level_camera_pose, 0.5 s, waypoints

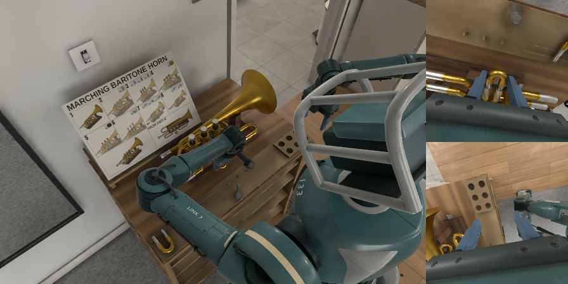R 321 823 709, 1 100 0, 65 -1 -76, 66. L 2 938 616, -17 96 21, -77 1 -64, 41. Base. Camera 1037, -2 80 60, 100 3 0
R580706427501600500565499424066 L501735404483596521423501436041 B500500500

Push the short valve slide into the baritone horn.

L498735407483596521423500436031
